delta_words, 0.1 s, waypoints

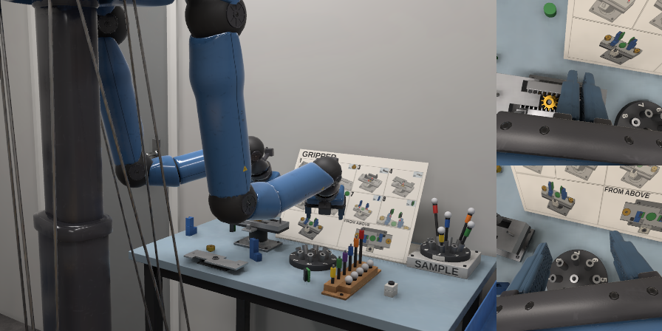R 217 411 1520, 11 66 74, 99 0 -14, 76. L 83 421 1651, 33 81 49, 83 0 -56, 8. Base. Camera 549, 0 18 98, 100 -1 0

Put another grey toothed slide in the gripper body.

R right 0 tipaway 0 L left 1 down 6 away 1 tipaway 0 close 8 B500500500
